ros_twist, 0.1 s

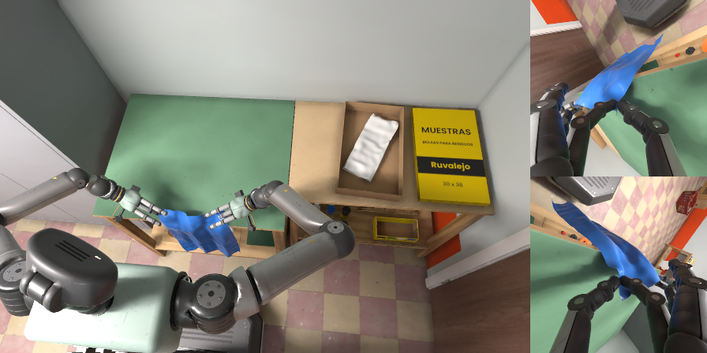R 431 -140 855, -11 71 -70, -54 54 64, 0, tips 0 -6 146, 23 77 145, 0 8 149, -23 78 145. L 430 130 853, -11 -71 -70, 55 54 -64, 0, tips 0 7 146, 23 -77 145, 0 -9 148, -23 -78 145. Base. Camera -1 -418 2150, 42 10 -90, 9 -99 -6

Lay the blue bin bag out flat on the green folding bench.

right_twist: {linear: {x: 0.113, y: -0.001, z: -0.006}, angular: {x: -0.02, y: 0.20, z: -0.34}}
right_gripper: {position: 0.000}
right_thumb: {thumb_x: 0.000, thumb_y: 0.000, thumb_z: 0.000}
right_index: {index_x: 0.000, index_y: 0.000, index_z: 0.000}
right_middle: {middle_x: 0.000, middle_y: 0.000, middle_z: 0.000}
right_ring: {ring_x: 0.000, ring_y: 0.000, ring_z: 0.000}
left_twist: {linear: {x: 0.113, y: 0.000, z: -0.006}, angular: {x: 0.05, y: 0.21, z: 0.28}}
left_gripper: {position: 0.000}
left_thumb: {thumb_x: 0.000, thumb_y: 0.000, thumb_z: 0.000}
left_index: {index_x: 0.000, index_y: 0.000, index_z: 0.000}
left_middle: {middle_x: 0.000, middle_y: 0.000, middle_z: 0.000}
left_ring: {ring_x: 0.000, ring_y: 0.000, ring_z: 0.000}
cmd_vel: {linear: {x: 0.000, y: 0.000}, angular: {z: 0.00}}
